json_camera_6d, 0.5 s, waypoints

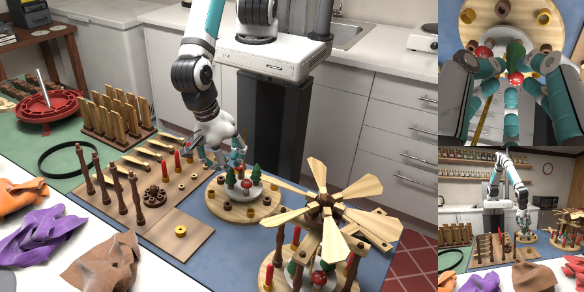R 22 39 887, 31 74 59, 2 -63 77, 29, tips 0 -22 146, 22 -8 147, 14 18 146, -13 18 147, -21 -7 146. Base. Camera 1509, -2 -82 -57
{"arm": {"position": [0.022, 0.039, 0.887], "rotation": [-0.950, 0.227, 0.214, 0.024, -0.632, 0.775], "gripper": 0.029, "thumb": [0.000, -0.022, 0.146], "index": [0.022, -0.008, 0.147], "middle": [0.014, 0.018, 0.146], "ring": [-0.013, 0.018, 0.147], "little": [-0.021, -0.007, 0.146]}, "base": [0.000, 0.000, 0.000]}

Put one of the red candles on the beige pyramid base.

{"arm": {"position": [-0.061, 0.025, 0.900], "rotation": [-0.951, 0.299, -0.081, -0.241, -0.549, 0.800], "gripper": 0.029, "thumb": [0.000, -0.023, 0.146], "index": [0.022, -0.007, 0.147], "middle": [0.014, 0.018, 0.146], "ring": [-0.013, 0.018, 0.147], "little": [-0.021, -0.007, 0.147]}, "base": [0.000, 0.000, 0.000]}
